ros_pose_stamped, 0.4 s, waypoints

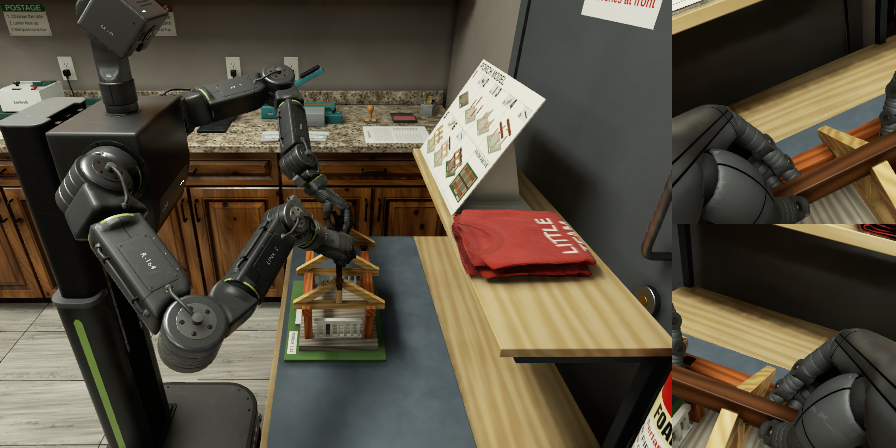R 489 -41 227, 5 49 -87, 100 -3 4, 7, tips 12 30 104, 18 50 107, 3 50 105, -9 34 56, -18 33 50. L 488 54 229, 1 -41 -91, -100 -1 -1, 7, tips 13 -30 104, 18 -50 106, 3 -50 105, -8 -34 56, -18 -33 50. Base. Camera 481 -918 812, 0 87 -50, 100 0 0
right_pose: {position: {x: 0.4893, y: -0.0408, z: 0.2268}, orientation: {x: -0.691, y: -0.676, z: -0.196, w: 0.165}}
right_gripper: {position: 0.0074}
right_thumb: {thumb_x: 0.0125, thumb_y: 0.0299, thumb_z: 0.1042}
right_index: {index_x: 0.0183, index_y: 0.0495, index_z: 0.1066}
right_middle: {middle_x: 0.0030, middle_y: 0.0501, middle_z: 0.1047}
right_ring: {ring_x: -0.0085, ring_y: 0.0340, ring_z: 0.0558}
right_little: {little_x: -0.0180, little_y: 0.0328, little_z: 0.0505}
left_pose: {position: {x: 0.4881, y: 0.0537, z: 0.2291}, orientation: {x: 0.693, y: -0.689, z: 0.152, w: 0.146}}
left_gripper: {position: 0.0073}
left_thumb: {thumb_x: 0.0132, thumb_y: -0.0301, thumb_z: 0.1042}
left_index: {index_x: 0.0176, index_y: -0.0498, index_z: 0.1060}
left_middle: {middle_x: 0.0028, middle_y: -0.0502, middle_z: 0.1049}
left_ring: {ring_x: -0.0081, ring_y: -0.0339, ring_z: 0.0557}
left_little: {little_x: -0.0179, little_y: -0.0327, little_z: 0.0505}
base: {forward: 0.0000, left: 0.0000, turn_left: 0.000}

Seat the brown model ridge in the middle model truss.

right_pose: {position: {x: 0.4891, y: -0.0401, z: 0.2232}, orientation: {x: -0.691, y: -0.677, z: -0.193, w: 0.162}}
right_gripper: {position: 0.0000}
right_thumb: {thumb_x: 0.0125, thumb_y: 0.0367, thumb_z: 0.1020}
right_index: {index_x: 0.0177, index_y: 0.0421, index_z: 0.1042}
right_middle: {middle_x: 0.0032, middle_y: 0.0470, middle_z: 0.1036}
right_ring: {ring_x: -0.0086, ring_y: 0.0339, ring_z: 0.0553}
right_little: {little_x: -0.0173, little_y: 0.0327, little_z: 0.0498}
left_pose: {position: {x: 0.4880, y: 0.0545, z: 0.2260}, orientation: {x: 0.690, y: -0.691, z: 0.155, w: 0.148}}
left_gripper: {position: 0.0000}
left_thumb: {thumb_x: 0.0125, thumb_y: -0.0379, thumb_z: 0.1017}
left_index: {index_x: 0.0177, index_y: -0.0410, index_z: 0.1035}
left_middle: {middle_x: 0.0030, middle_y: -0.0475, middle_z: 0.1039}
left_ring: {ring_x: -0.0082, ring_y: -0.0334, ring_z: 0.0551}
left_little: {little_x: -0.0175, little_y: -0.0328, little_z: 0.0500}
base: {forward: -0.0001, left: 0.0001, turn_left: 0.000}
